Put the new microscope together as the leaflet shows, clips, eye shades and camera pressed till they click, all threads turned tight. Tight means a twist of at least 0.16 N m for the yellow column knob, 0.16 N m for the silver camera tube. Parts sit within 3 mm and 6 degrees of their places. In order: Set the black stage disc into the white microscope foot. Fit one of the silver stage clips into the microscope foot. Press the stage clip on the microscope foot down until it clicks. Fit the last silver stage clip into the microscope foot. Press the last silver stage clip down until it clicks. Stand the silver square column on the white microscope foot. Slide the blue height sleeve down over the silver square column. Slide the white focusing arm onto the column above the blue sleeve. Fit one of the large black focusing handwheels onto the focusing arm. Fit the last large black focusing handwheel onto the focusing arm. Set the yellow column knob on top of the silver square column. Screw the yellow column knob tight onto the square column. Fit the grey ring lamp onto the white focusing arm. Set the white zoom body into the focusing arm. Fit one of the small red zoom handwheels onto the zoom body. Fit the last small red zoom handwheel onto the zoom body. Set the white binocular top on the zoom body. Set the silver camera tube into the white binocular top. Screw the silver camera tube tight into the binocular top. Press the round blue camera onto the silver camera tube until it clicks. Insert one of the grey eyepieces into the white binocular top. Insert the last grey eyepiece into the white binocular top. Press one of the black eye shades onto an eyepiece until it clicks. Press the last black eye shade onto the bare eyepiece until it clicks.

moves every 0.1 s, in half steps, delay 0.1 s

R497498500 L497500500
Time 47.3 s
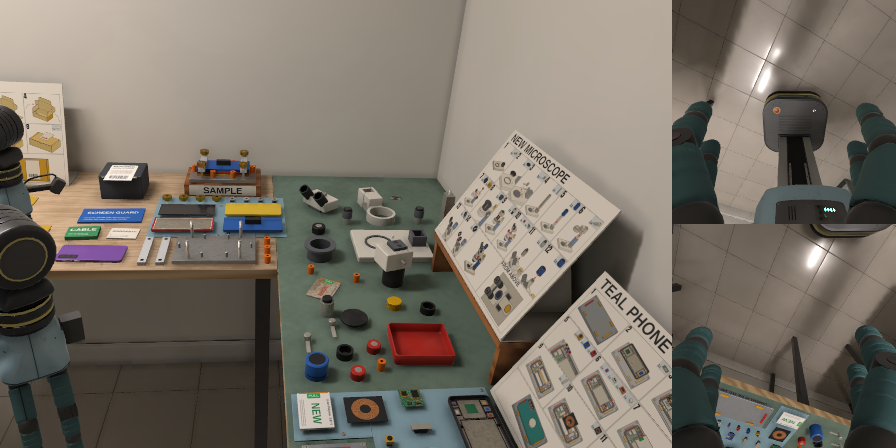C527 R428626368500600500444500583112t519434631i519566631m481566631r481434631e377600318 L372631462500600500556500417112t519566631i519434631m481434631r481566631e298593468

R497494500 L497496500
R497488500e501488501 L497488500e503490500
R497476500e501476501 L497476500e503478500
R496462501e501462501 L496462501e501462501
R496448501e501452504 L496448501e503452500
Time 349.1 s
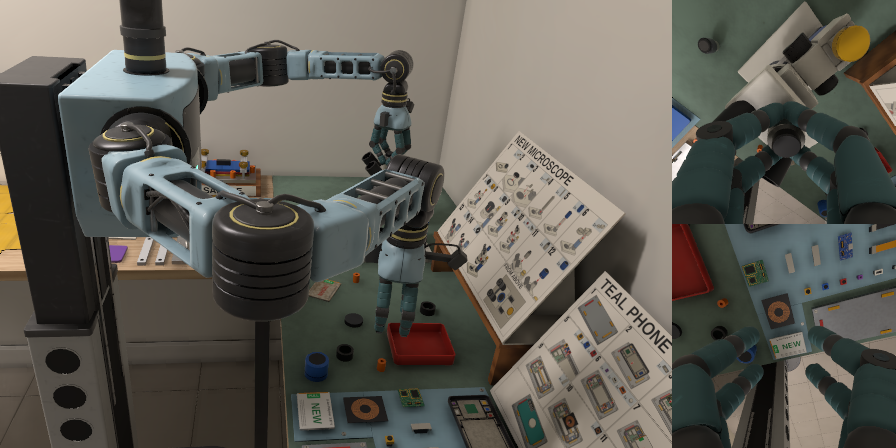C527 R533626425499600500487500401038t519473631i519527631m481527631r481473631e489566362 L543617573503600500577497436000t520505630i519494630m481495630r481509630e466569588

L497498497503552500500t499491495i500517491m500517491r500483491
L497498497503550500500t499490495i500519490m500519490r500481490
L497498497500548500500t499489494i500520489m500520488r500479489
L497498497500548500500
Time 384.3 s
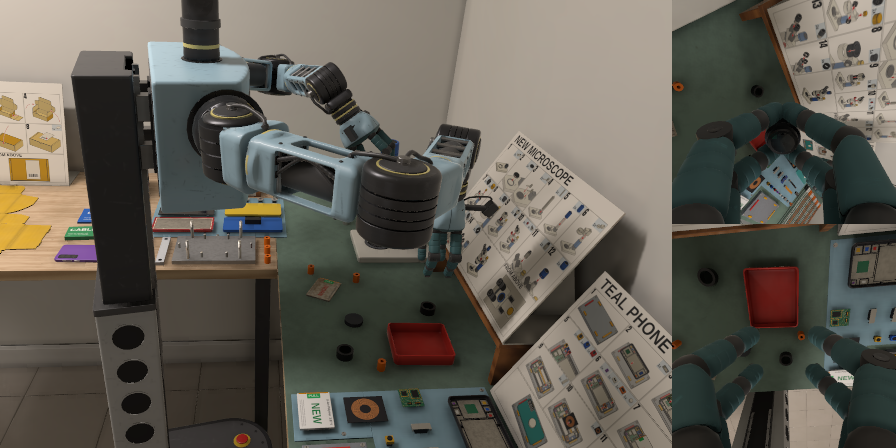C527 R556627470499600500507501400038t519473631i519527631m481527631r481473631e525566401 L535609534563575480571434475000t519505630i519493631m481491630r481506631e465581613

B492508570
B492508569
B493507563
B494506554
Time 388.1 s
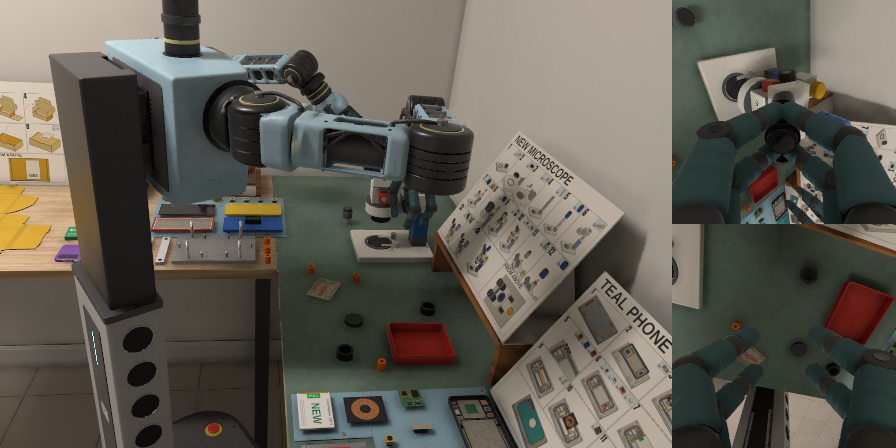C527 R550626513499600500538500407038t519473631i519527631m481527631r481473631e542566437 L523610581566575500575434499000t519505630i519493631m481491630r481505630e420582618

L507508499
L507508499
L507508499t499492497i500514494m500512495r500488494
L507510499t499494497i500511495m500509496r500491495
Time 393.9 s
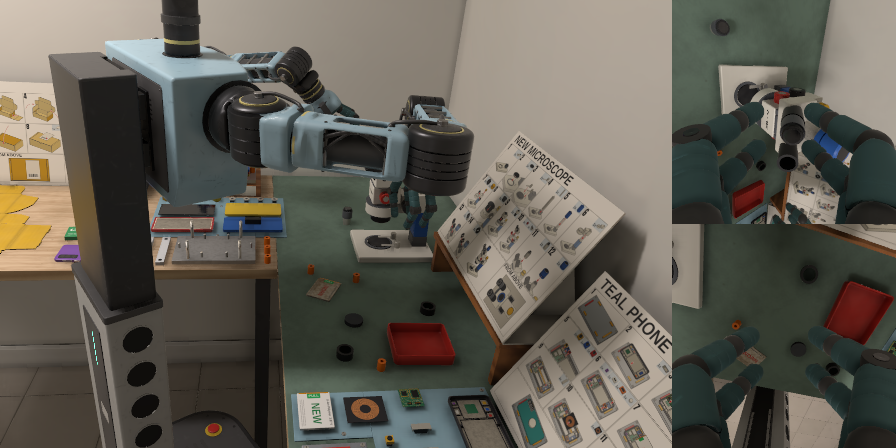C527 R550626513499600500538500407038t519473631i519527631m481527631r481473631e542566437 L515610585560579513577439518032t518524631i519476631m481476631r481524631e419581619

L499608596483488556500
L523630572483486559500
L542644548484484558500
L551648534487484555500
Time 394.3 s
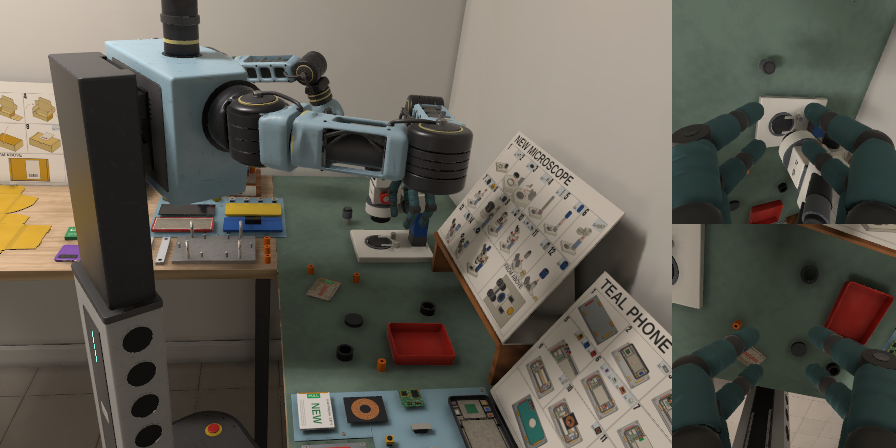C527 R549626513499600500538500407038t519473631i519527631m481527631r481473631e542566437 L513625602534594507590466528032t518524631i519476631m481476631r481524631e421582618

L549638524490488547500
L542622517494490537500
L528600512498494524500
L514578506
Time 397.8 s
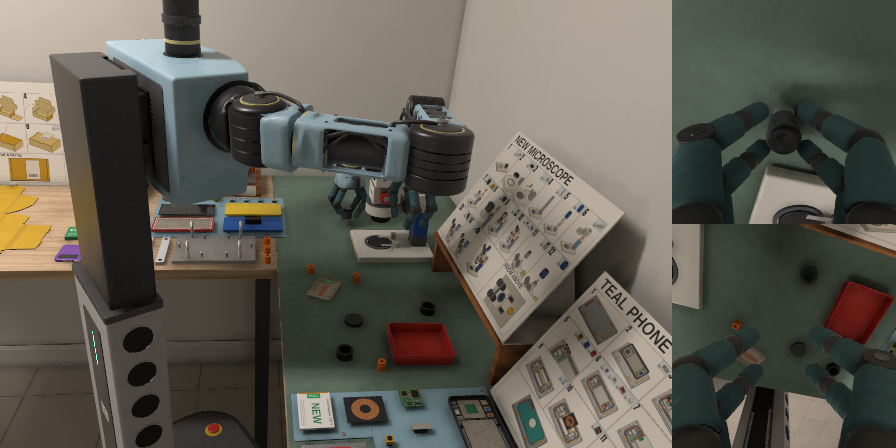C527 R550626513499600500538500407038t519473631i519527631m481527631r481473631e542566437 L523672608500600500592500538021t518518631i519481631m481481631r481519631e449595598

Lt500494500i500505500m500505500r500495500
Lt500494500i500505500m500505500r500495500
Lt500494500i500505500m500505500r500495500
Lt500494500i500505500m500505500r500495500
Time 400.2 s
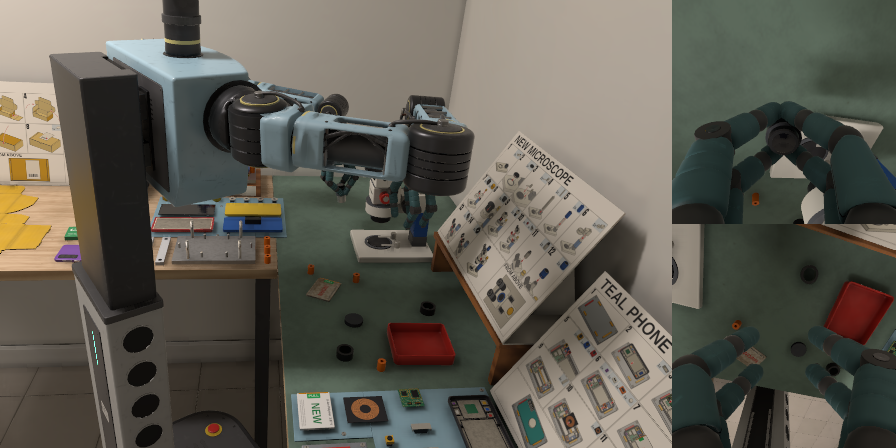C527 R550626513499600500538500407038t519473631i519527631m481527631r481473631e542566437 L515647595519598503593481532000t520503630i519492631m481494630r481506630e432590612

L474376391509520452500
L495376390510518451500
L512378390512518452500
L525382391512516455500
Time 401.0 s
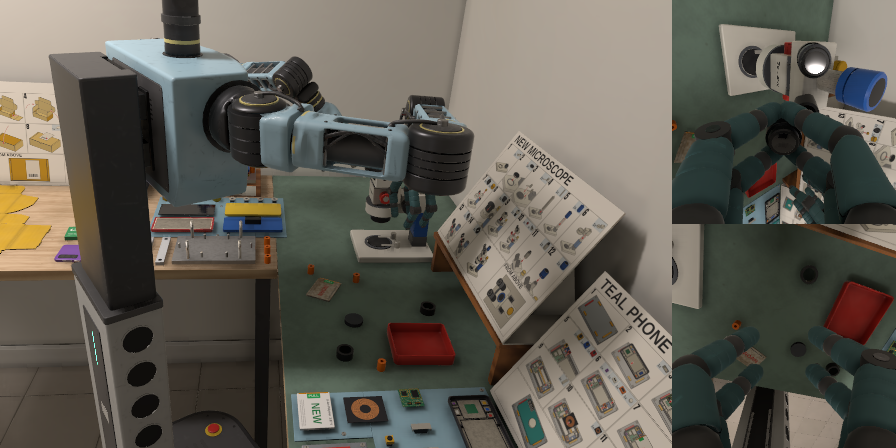C527 R550626513499600500538500408038t519473631i519527631m481527631r481473631e542566437 L518610563563578508577437511000t520503630i519492631m481494630r481506630e431584614

L530492473
L521508490
hold
hold
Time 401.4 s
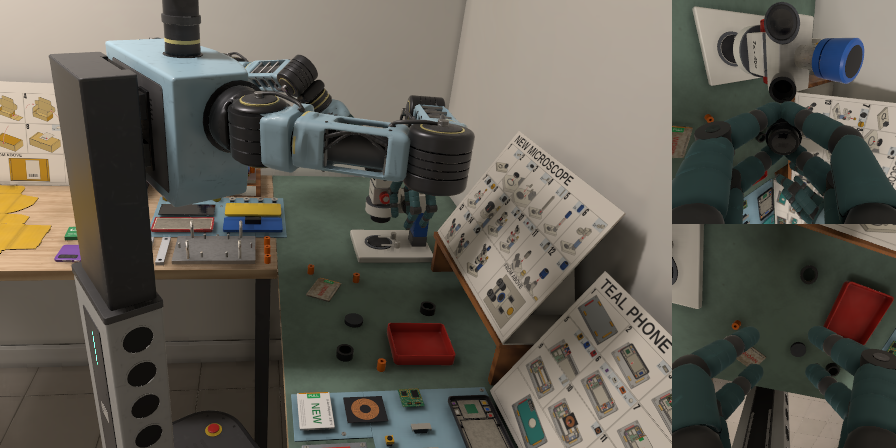C527 R550626513499600500538500408038t519473631i519527631m481527631r481473631e542566437 L523608558566575508574434509000t520503630i519492631m481494630r481506630e438582612

hold
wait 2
L497500506
L497500511501498499500
L496500516
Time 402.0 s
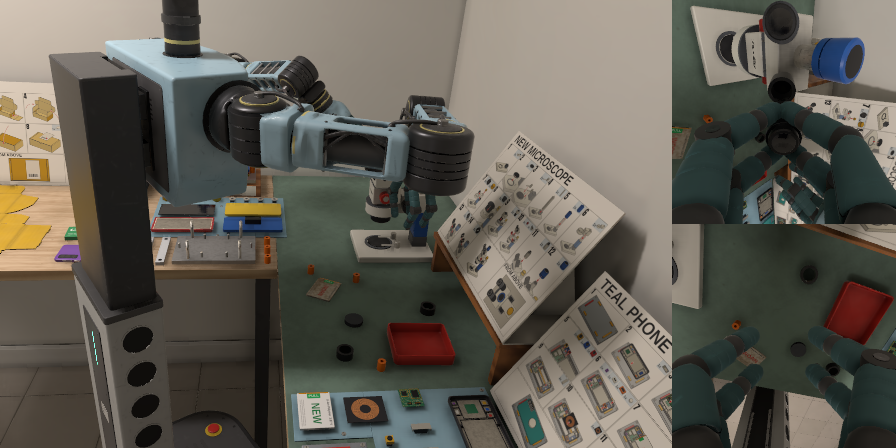C527 R550626513499600500538500407038t519473631i519527631m481527631r481473631e542566437 L523608558566575507574433508000t520503630i519492631m481494630r481506630e438582611

L494502514
L494502514
L494502514501500499500
L497502514
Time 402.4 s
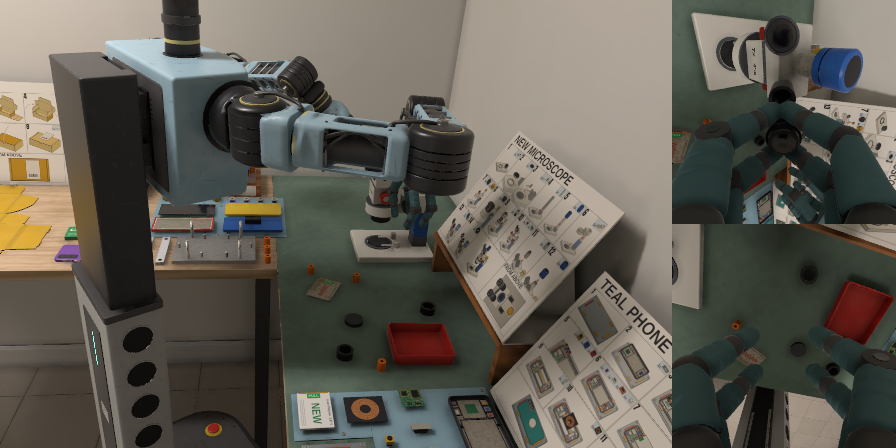C527 R550626513499600500538500408038t519473631i519527631m481527631r481473631e542566437 L523609560566574508574433509000t520503630i519492631m481494630r481506630e436583612

L500504514
L503506511
L504508507
L506510503
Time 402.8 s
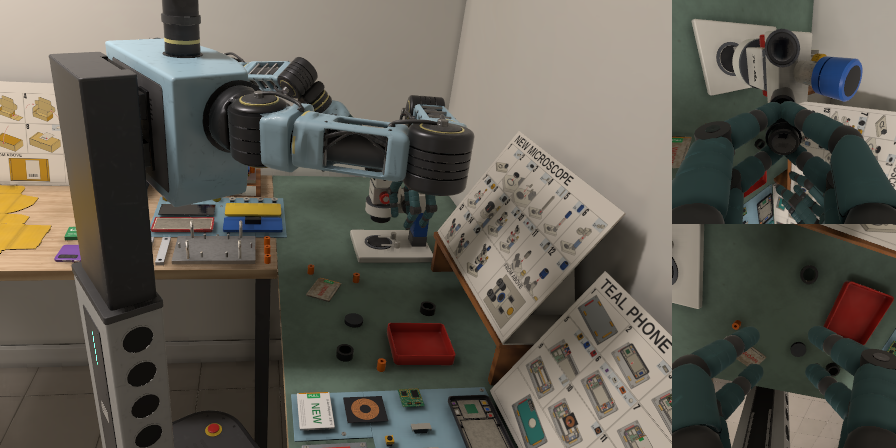C527 R550626513499600500538500407038t519473631i519527631m481527631r481473631e542566437 L523610563567574509574433508000t520503630i519492631m481494630r481506630e435583613

L507510501
L507510501
L507508501
L506508500
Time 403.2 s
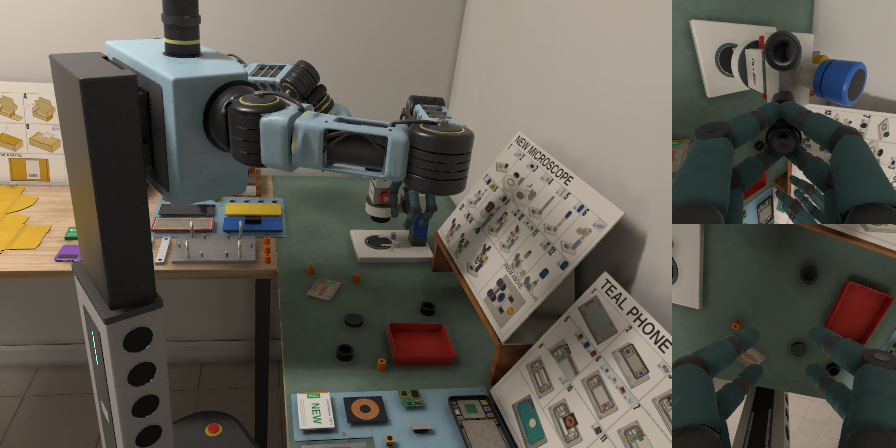C527 R550626513499600500538500407038t519473631i519527631m481527631r481473631e542566437 L524611563567574509574433508000t520503630i519492631m481494630r481506630e435584613

L506508500
L506510500
L506510500
L506510500
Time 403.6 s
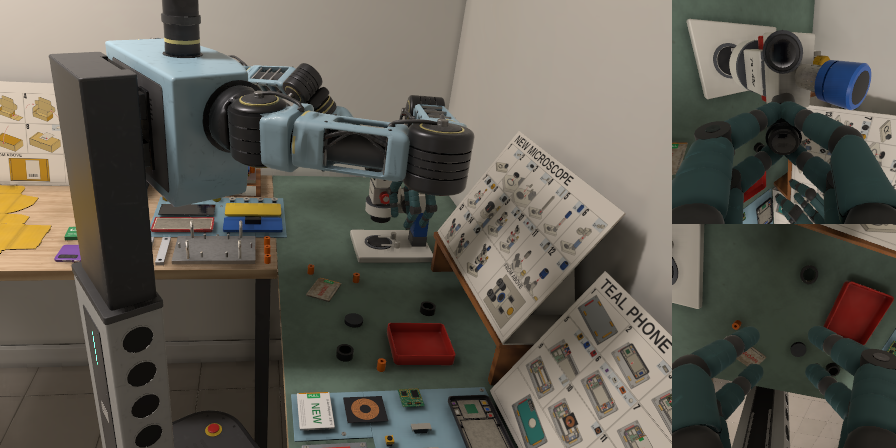C527 R550626513499600500538500408038t519473631i519527631m481527631r481473631e542566437 L526613563567574509574433508000t520503630i519492631m481494630r481506630e436584612

L506508500
L507508501
L507508501
L506508500
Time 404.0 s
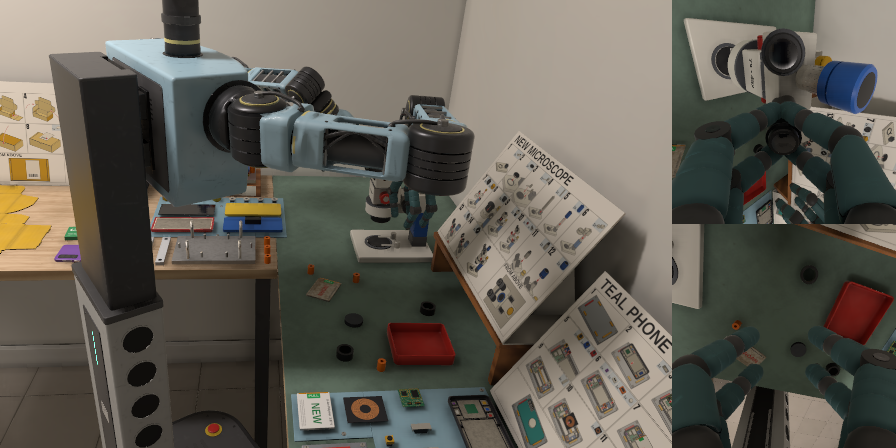C527 R550626513499600500538500408038t519473631i519527631m481527631r481473631e542566437 L527615564567574509574433508000t520503630i519492631m481494630r481506630e436585612

hold
hold
hold
hold
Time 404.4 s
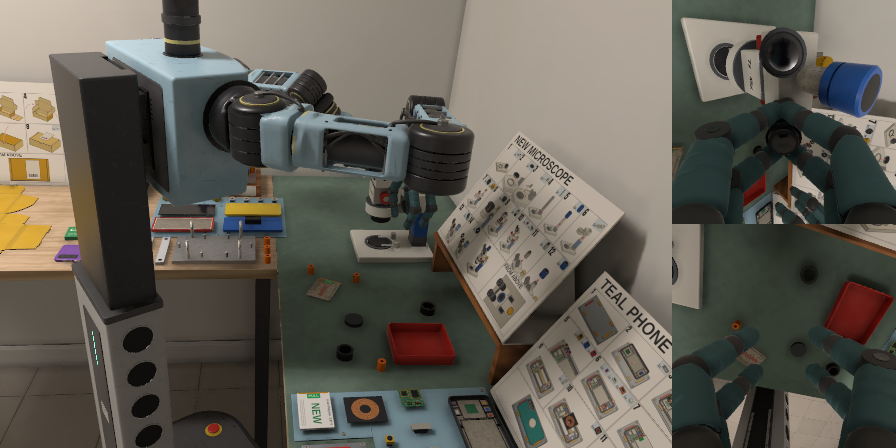C527 R550626513499600500538500408038t519473631i519527631m481527631r481473631e542566437 L528616564567574509573433508000t520503630i519492631m481494630r481506630e437586611

Lt499492496i500515493m500512494r500488494
Lt499500498i500506496m500504497r500496497
Lt499510500i500496499m500493500r500506500
Lt499513501i500491500m500489501r500511501
Lt499513501i500490501m500488502r500511501
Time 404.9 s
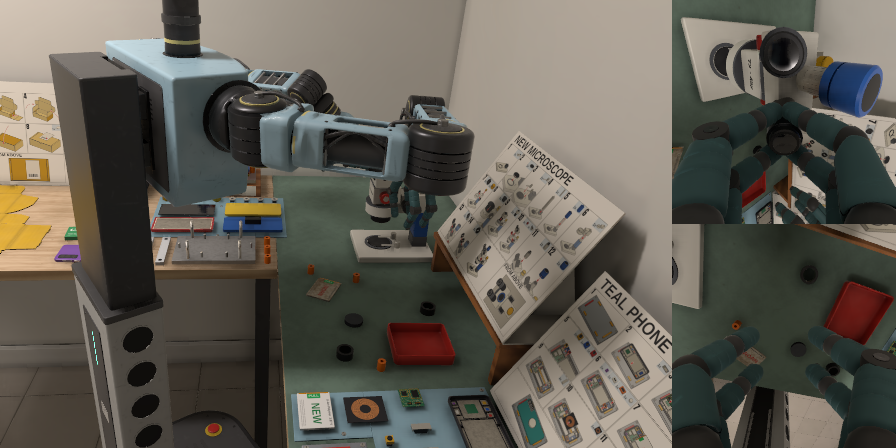C527 R550626513499600500538500407038t519473631i519527631m481527631r481473631e542566437 L528616564567574509573433508001t519508630i519490630m481492629r481508630e437586611

Lt499510501i500491501m500489502r500510501
Lt500503500i500496500m500496500r500504500
Li500499500m500499500r500501500
Lt500498500i500501500m500501500r500499500
Lm500501500
Li500501500m500501500
L497500500i500501500
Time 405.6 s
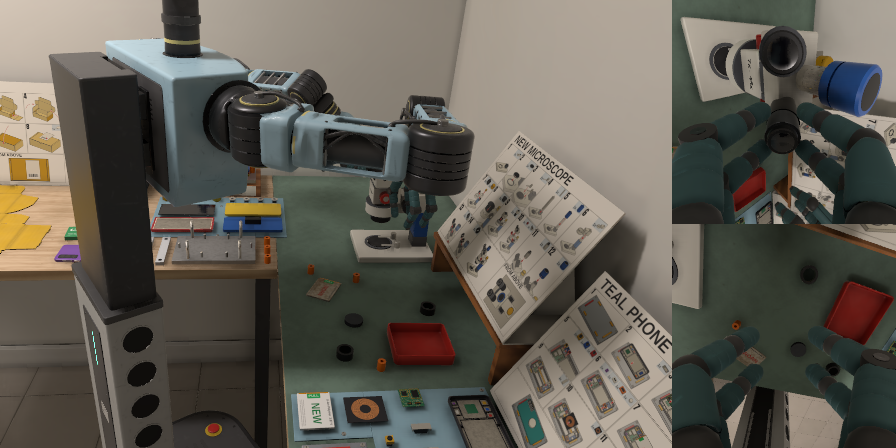C527 R550626513499600500538500408038t519473631i519527631m481527631r481473631e542566437 L528616564567574509573433508018t518517631i519482631m481483631r481517631e437586611

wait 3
R506514497500528500500i500499500r500501500 L482482498
R513530493500556500500t500504499i500494499m500495499r500506498 L467466498
R517540492500578500500t500500501i500499500m500499500r500501500 L452456502501500501500
R516540490499588499500t500503500i500495499m500495499r500506499 L442458509501500507500
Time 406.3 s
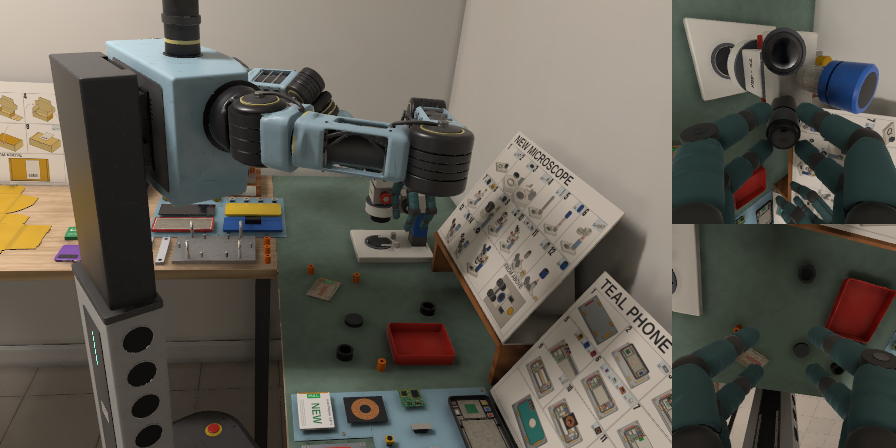C527 R551628513499600500527500404037t519473631i519526631m481527631r481474631e542567437 L527614563567574509573433508018t518517631i519483631m481483631r481517631e436585612

R516536490499590499500t500499500i500502500m500501500r500498500 L432476533503502514500
R514532492499592499500 L423498559501506524500
R513530493500592497500t500499500m500502501 L412518584503510537500
R513530496500592497500e501508504 L404530600502514548500
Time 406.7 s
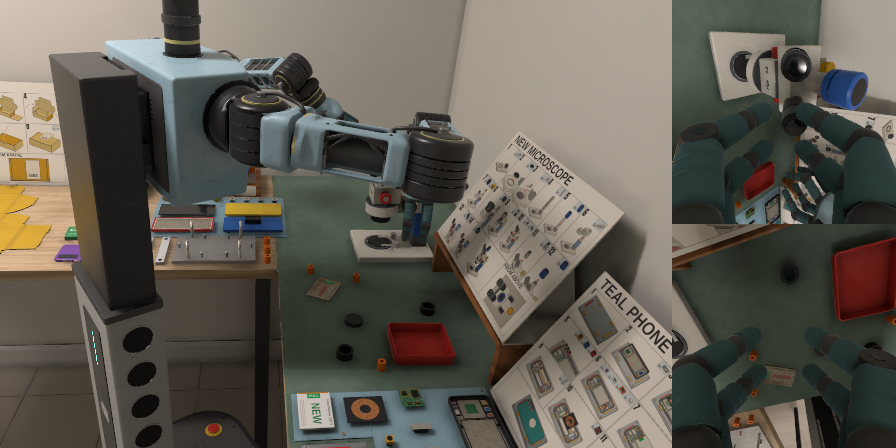C527 R554634511499600500478499402034t519474631i519525631m481525630r481476631e542569436 L517609567563578509577437507018t518517631i519483631m481483631r481517631e429582616

R511528494499592499500e501506504 L401536608502516557500
R513528493500592500500e501504504 L399538611501518561500
R513526493500592500500 L399540611499520562500
R513526493499592499500 L400538609498520561500
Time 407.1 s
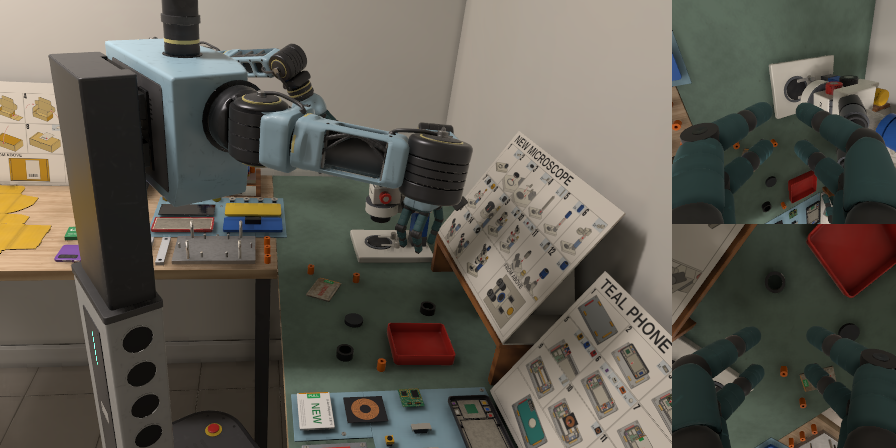C527 R556639510499600500433499426036t519474631i519526631m481526631r481474631e542570437 L501615583540592506592460499018t518517631i519483631m481483631r481517631e415578620

R511526492499592499500 L406536604498518555500
R511526492499592499500 L413534594498516547500
R510528493501592499500 L426530579498512535500
R511526494501592499500 L439524563498508524500
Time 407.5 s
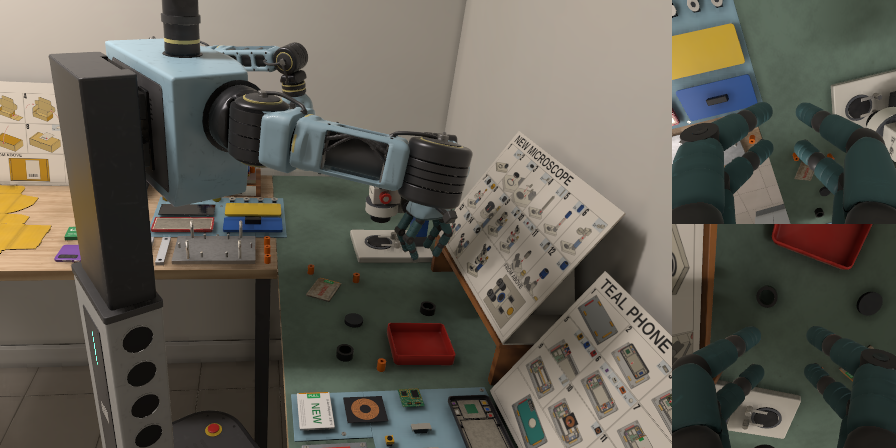C527 R558644509499600499405499468036t519474631i519526631m481526631r481474631e542572437 L486621600511599502599489490018t518517631i519483631m481483631r481517631e406576621

R513528493501592499500 L459514541498504516500
R514528492499592499500
R513528493500592500500e503504509
R513530493500592500500e501508507
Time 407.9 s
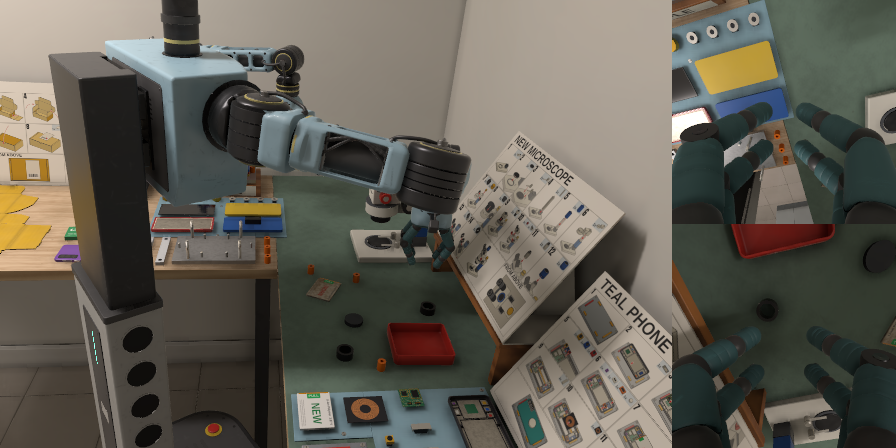C527 R561649508500600500403500525036t519474631i519526631m481526631r481474631e542574437 L478624608500600500599500486018t518517631i519483631m481483631r481517631e402576621

R514530492500592500500e501508507
R514532492500592500500
R516536490499592499500
R517542489500588497500
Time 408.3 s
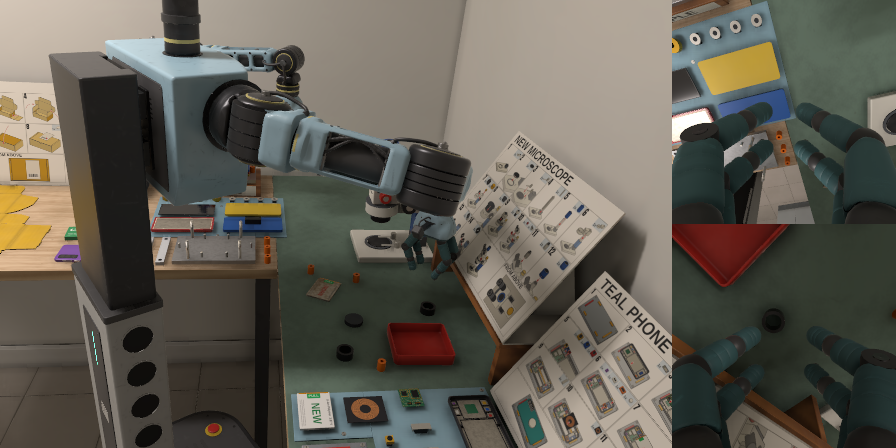C527 R563653507499600500423499564036t519474631i519526631m481526631r481474631e542575438 L477625608500600500599500486018t518517631i519483631m481483631r481517631e402576621

R514550492500572497500
R510552493501550499500
R503540497500528500500
hold
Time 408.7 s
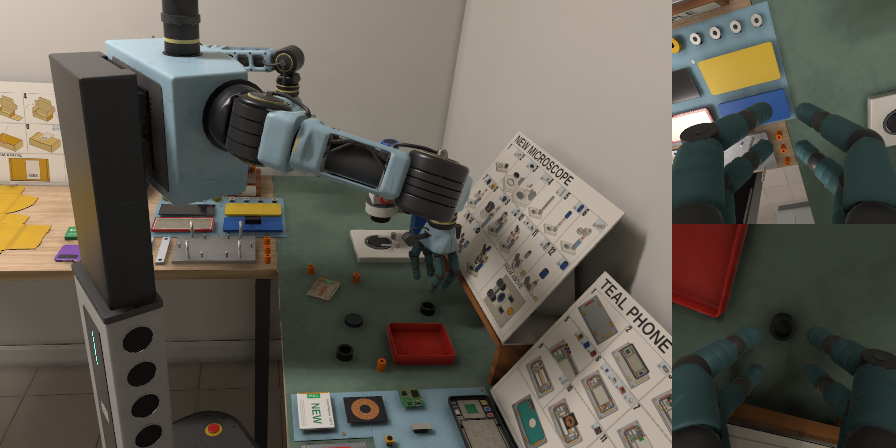C527 R566661506500600500457500590036t519474631i519526631m481526631r481474631e542578439 L477625608500600500599500486018t518517631i519483631m481483631r481517631e402576621

hold
R499500499
hold
hold
hold
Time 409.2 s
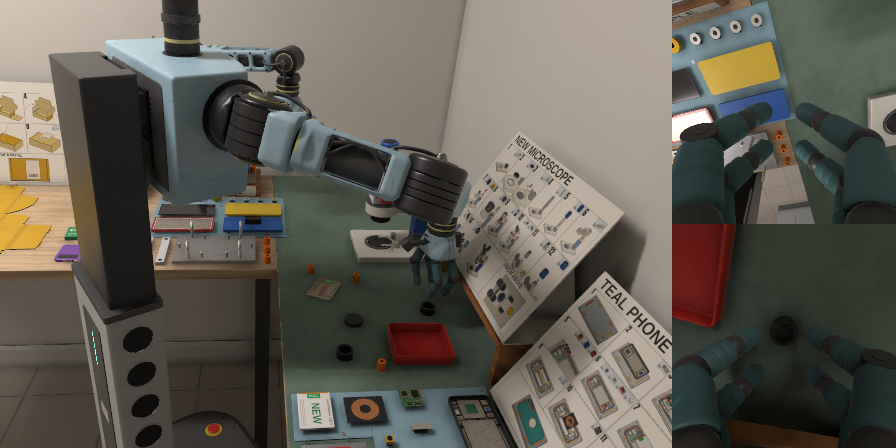C527 R566664506500600500462500592036t519474631i519526631m481526631r481474631e542579440 L478625608500600500599500486018t518517631i519483631m481483631r481517631e402576621

hold
L500500500
hold
hold
L499500499
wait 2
R500520500501500499500
R503540500
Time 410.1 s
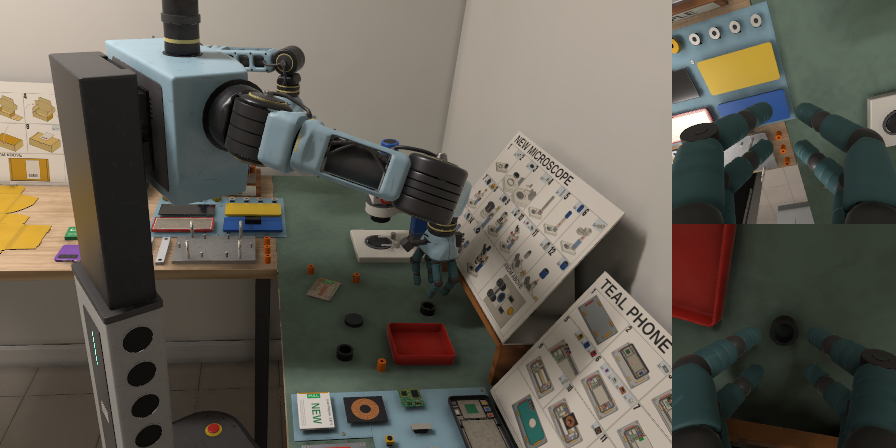C527 R566664506500600500462500592036t519474631i519526631m481526631r481474631e542579440 L478625608500600500599500486018t518517631i519483631m481483631r481517631e402576621

R503554500
R501554499
R499548499
R497540497
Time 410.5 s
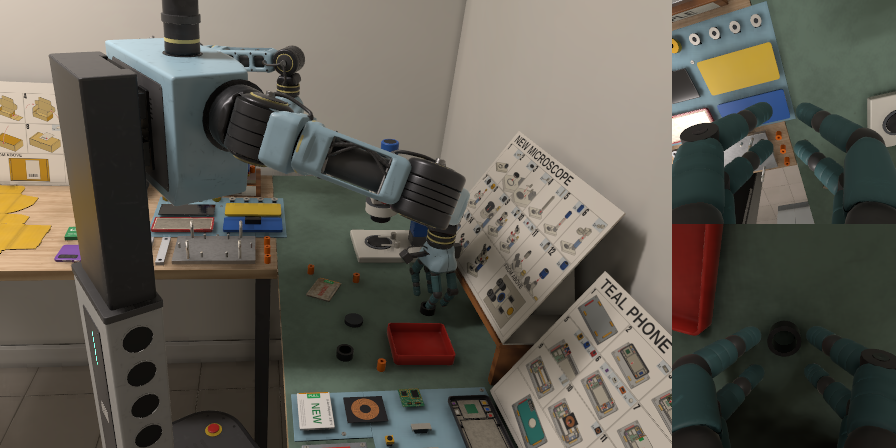C527 R567672506500600500462500592036t519474631i519526631m481526631r481474631e542582442 L478625608500600500599500486018t518517631i519483631m481483631r481517631e402576621

R499530499
R499522499
hold
hold
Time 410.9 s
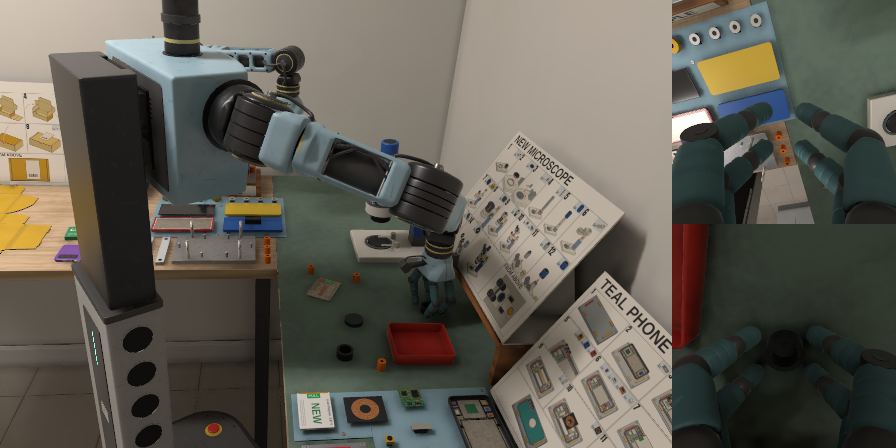C527 R567677506500600500462500592036t519474631i519526631m481526631r481474631e542585444 L478625608500600500599500486018t518517631i519483631m481483631r481517631e402576621

R497502500
hold
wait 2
R499498499t500505500i500496500m500495500r500504500
hold
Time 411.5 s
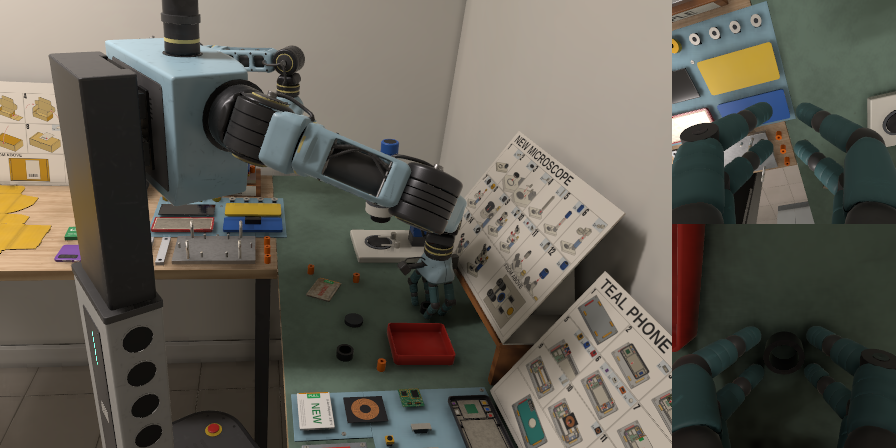C527 R567678506500600500462500592036t519474631i519526631m481526631r481474631e542585444 L478625608500600500599500486018t518517631i519483631m481483631r481517631e402576621

Rt500505500i500496500m500495500
Rt500505500i500496500m500495500r500504500
Rt500505500i500496500m500495500
Rt500505500i500496500m500495500r500504500
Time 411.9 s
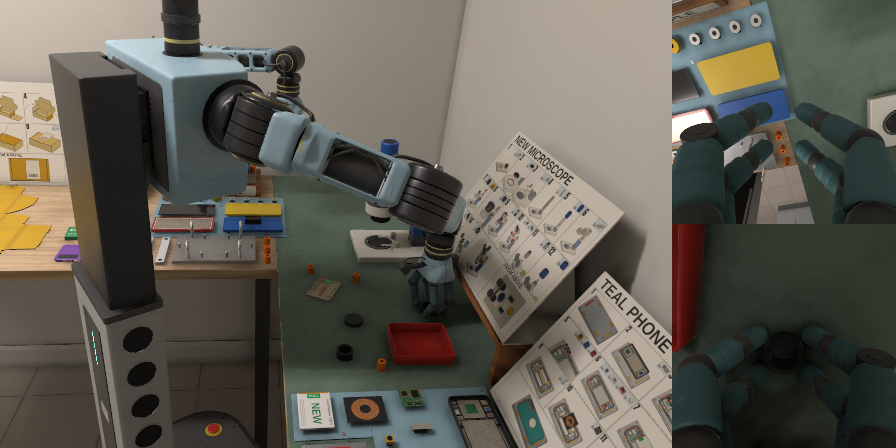C527 R567678506500600500462500592026t519480631i519522631m481521631r481478631e542585444 L478625608500600500599500486018t518517631i519483631m481483631r481517631e402576621

Rt500505500i500496501m500495500r500504501
Rt500505500i500496501m500495500
Rt500505500i500496500m500495500r500504500
Rt500499500i500494500m500500499r500505500
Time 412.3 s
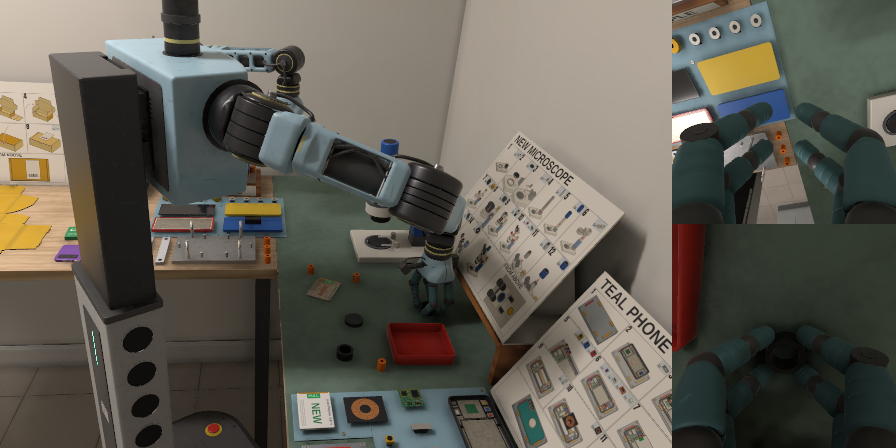C527 R567678506500600500462500592016t519485631i519518631m481516631r481482631e542585444 L478625608500600500599500486018t518517631i519483631m481483631r481517631e402576621

Ri500494500m500501500r500505500
Ri500499500r500505500
Rt500501500i500498500m500499500r500501500
Rt500506498i500492496m500492497r500506497
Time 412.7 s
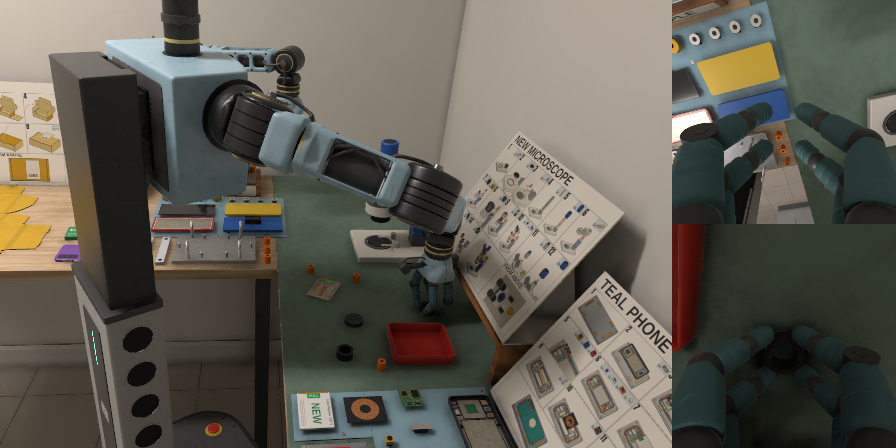C527 R567678506500600500462500592014t519484631i519514632m481516631r481486631e542585444 L478625608500600500599500486018t518517631i519483631m481483631r481517631e402576621

Rt500509497i500486494m500487495r500511495
hold
hold
Ri500490496
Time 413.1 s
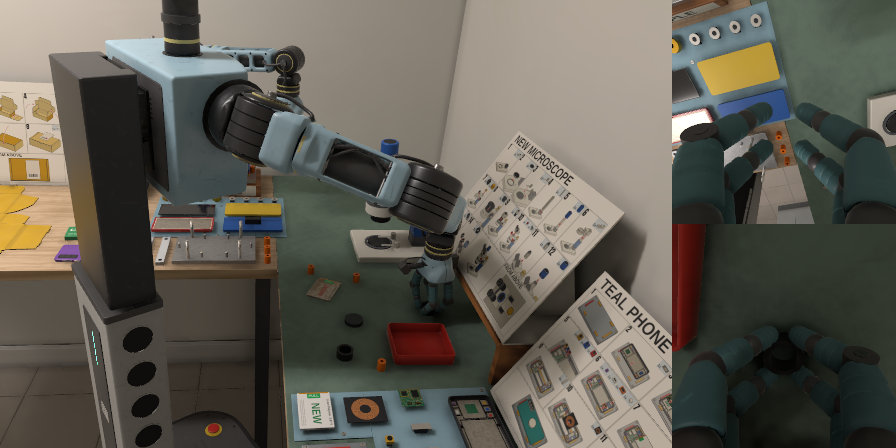C527 R567678506500600500462500592007t519488630i519511630m481511630r481488630e542585444 L478625608500600500599500486018t518517631i519483631m481483631r481517631e402576621

hold
hold
R499476499
R494452500501498499500e503476486
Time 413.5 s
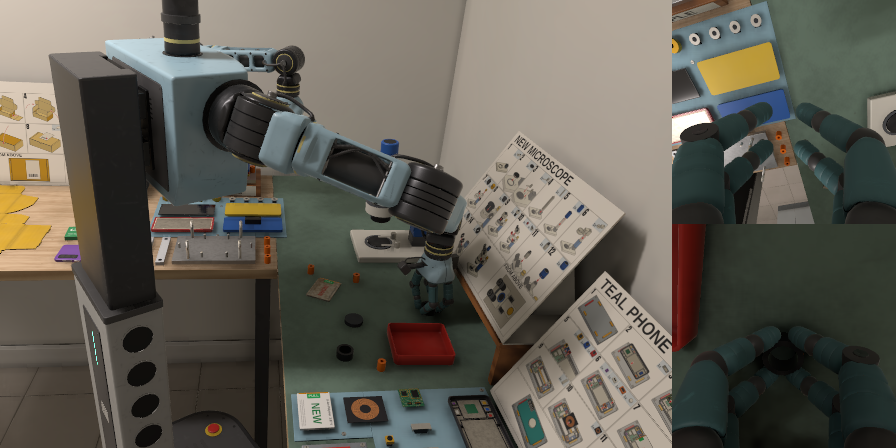C527 R567678506500600500462500592005t519490630i519511630m481509629r481488630e542585444 L478625608500600500599500486018t518517631i519483631m481483631r481517631e402576621

R477432508501486496500e504464482
R455426517500470492500i500489496r500511496e503466483
R429424531497450486500t499505498i500488495m500492497r500512495
R411422537496434482500t499506497i500486494m500491496r500514494
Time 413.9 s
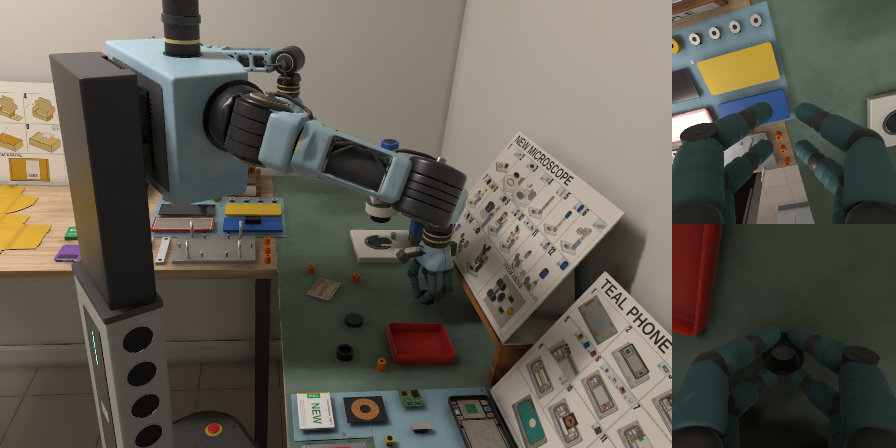C527 R564669507502600501456500590005t519490630i519511630m481509629r481488630e542581441 L478625608500600500599500486018t518517631i519483631m481483631r481517631e402576621

R403424542495422477500t499507497i500485493m500489495
R406428542493416476500m500489495
R411434537490414476500i500486494
R416438537487414476500
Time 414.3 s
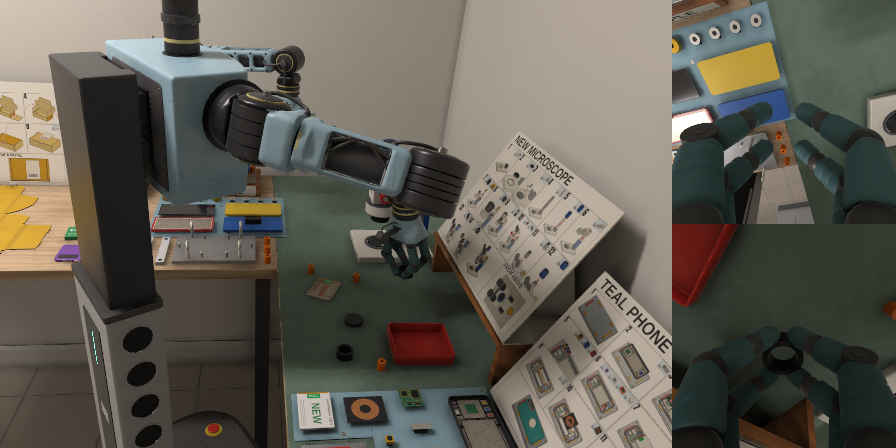C527 R550657513514599502426509566005t519489630i519511630m481509629r481488630e542577440 L478625608500600500599500486018t518517631i519483631m481483631r481517631e402576621

R420440536483416474500e515474552
R425442538480418474500
R430442540478418474500
R437442545475418474500
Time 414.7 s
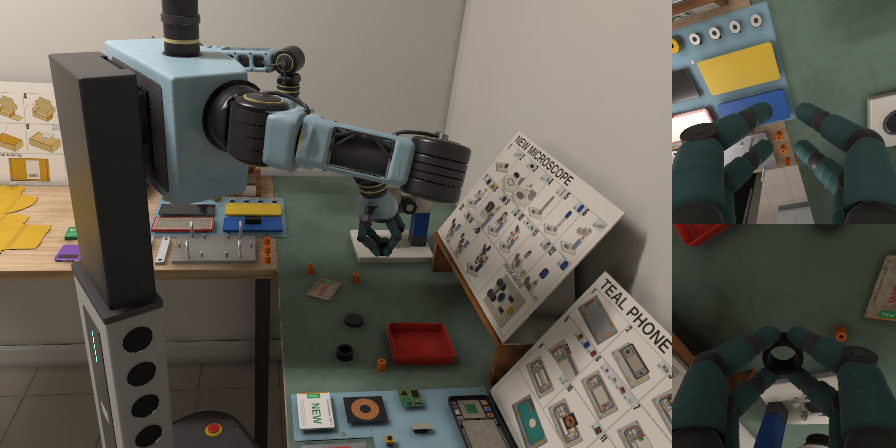C527 R538647520527596504406525525005t519489630i519510630m481509629r481488630e544573447 L478625608500600500599500486018t518517631i519483631m481483631r481517631e402576621

R443442550472420474500
R449442553471422473500
R454442559468422473500
R458440563466422471500e485450607
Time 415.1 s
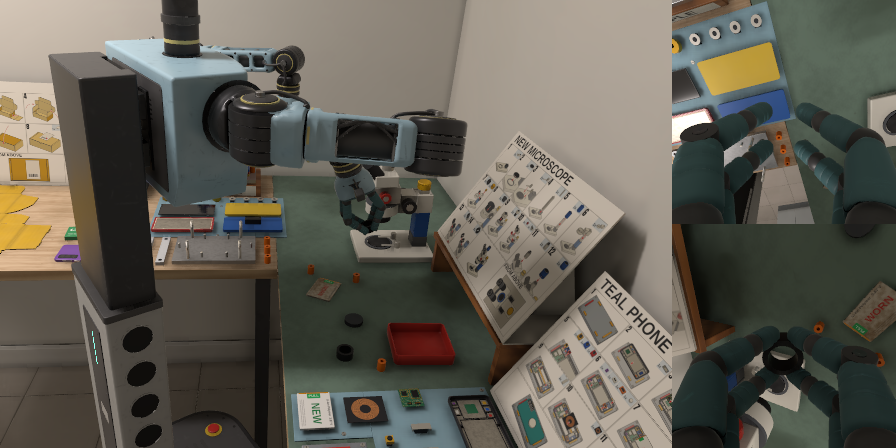C527 R528638527539592505410539478005t519489630i519510630m481509629r481488630e546569461 L478625608500600500599500486018t518517631i519483631m481483631r481517631e402576621

R463440568463424471500
R464438572461426471500
R465436576458428471500
R467432580455430471500
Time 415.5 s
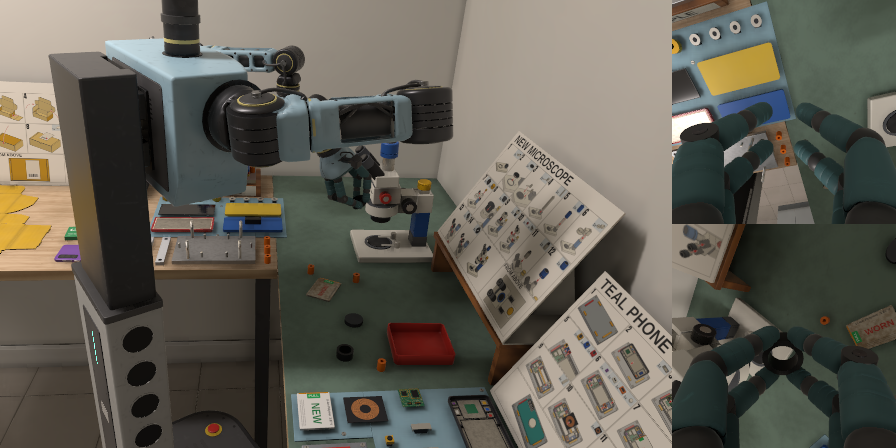C527 R522628538551586506436542436005t519489630i519510630m481509629r481488630e542561479 L478625608500600500599500486018t518517631i519483631m481483631r481517631e402576621

R467428589455432471500
R468424593456436473500e430436591
R471430587461446477500e426430579
R478442578469458480500
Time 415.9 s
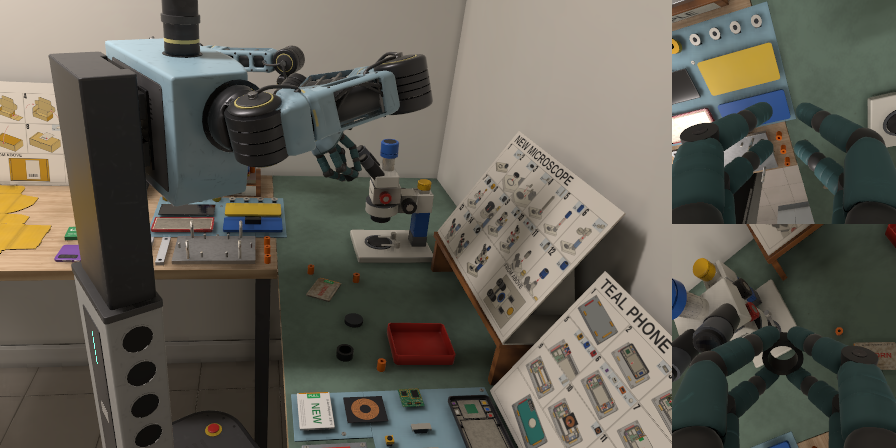C527 R517617552561579507472530409005t519489630i519510630m481509629r481488630e533552495 L478625609500600500599500486018t518517631i519483631m481483631r481517631e402576621

R494470554480474489500
R511496531
R518510513
Rt499506498i500489495m500491496r500512495
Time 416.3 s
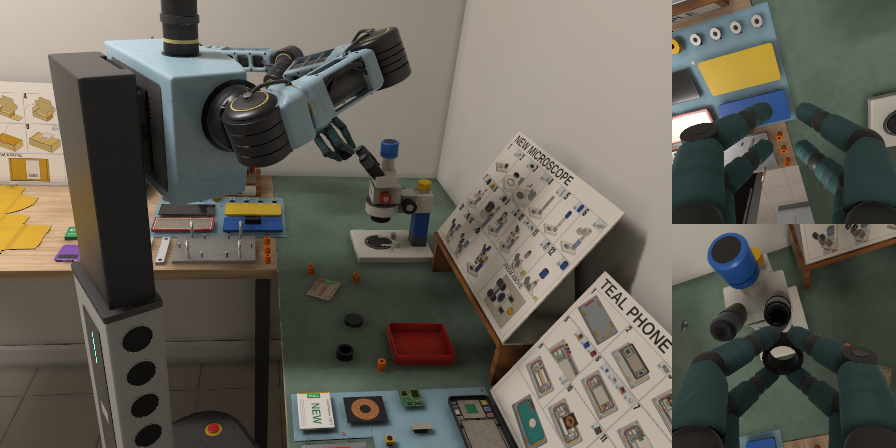C527 R515610563567574507491517402005t519489630i519510630m481509629r481488630e525546503 L477625609500600500599500486018t518517631i519483631m481483631r481517631e402576621

Rt499504498i500491496m500494497r500509496
hold
hold
hold
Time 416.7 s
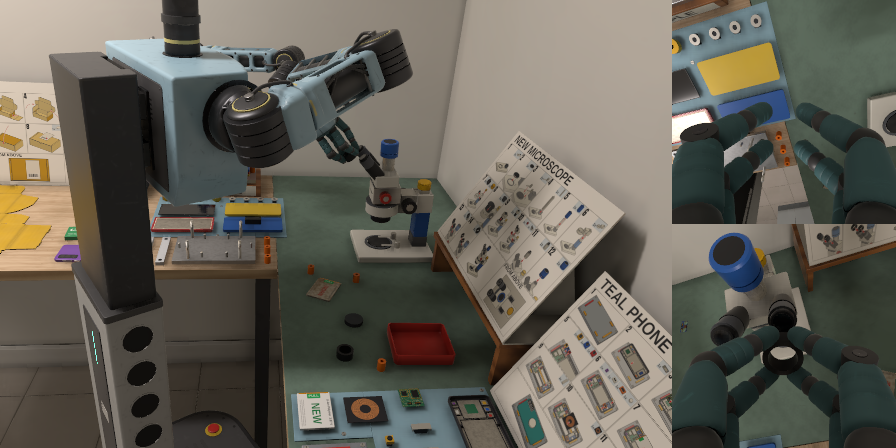C527 R517612564567574508492517402006t519489630i519511630m481510629r481488630e525546503 L478625609500600500599500486018t518517631i519483631m481483631r481517631e402576621

hold
hold
R500500494
R500500494
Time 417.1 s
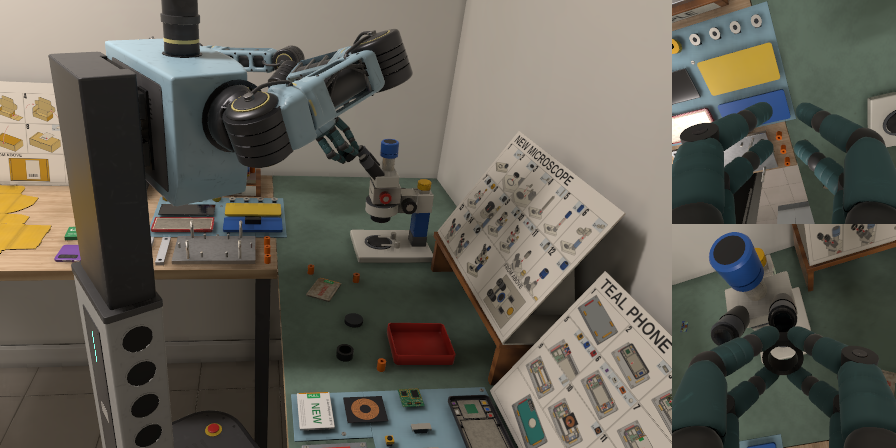C527 R517612564567574508492518402006t519489630i519511630m481510629r481488630e525546503 L478625609500600500599500486018t518517631i519483631m481483631r481517631e402576621

hold
R501498496
hold
hold
